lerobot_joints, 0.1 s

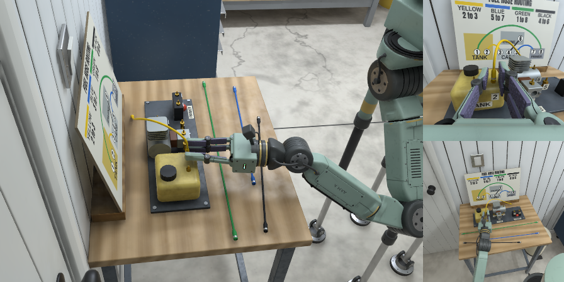R joints -82 45 87 133 148 34 -21, 780 -46 95, 89 -46 -2, -45 -89 3, 20. Torso joints 590. Base. Camera 1091 602 845, -34 -62 -70, -90 44 5
{"j1.pos": -81.8, "j2.pos": 44.9, "j3.pos": 86.6, "j4.pos": 132.8, "j5.pos": 147.7, "j6.pos": 34.4, "j7.pos": -21.0, "grip.pos": 17, "t1.pos": 589.6, "forward.pos": 0.0, "left.pos": 0.0, "turn_left.pos": 0.0}

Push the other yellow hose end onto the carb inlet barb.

{"j1.pos": -82.1, "j2.pos": 45.1, "j3.pos": 86.7, "j4.pos": 133.1, "j5.pos": 147.5, "j6.pos": 34.5, "j7.pos": -21.0, "grip.pos": 17, "t1.pos": 589.7, "forward.pos": 0.0, "left.pos": 0.0, "turn_left.pos": 0.0}
